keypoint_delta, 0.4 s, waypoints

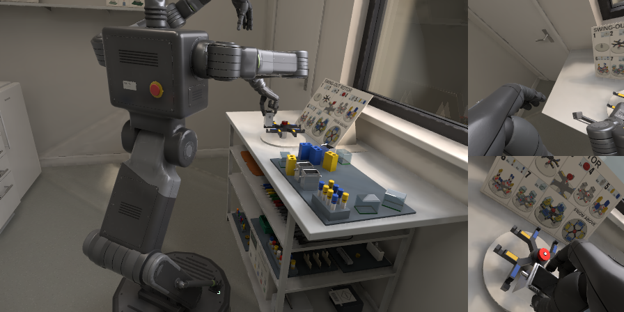R 184 403 1409, 0 100 -1, 100 0 6, 18, tips 15 24 124, 15 69 125, 7 45 62, -10 43 56, -22 42 51. L 47 29 1421, 0 100 0, -43 0 -90, 96, tips 15 12 123, 21 -106 124, 4 -106 125, -13 -107 122, -28 -104 102. Base. Camera 1367, 2 41 91, 100 -4 0

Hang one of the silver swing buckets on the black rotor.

R498516499520500504489499502t501514497i502487497m500500500r500500500l501499501 L500500500 B500500500
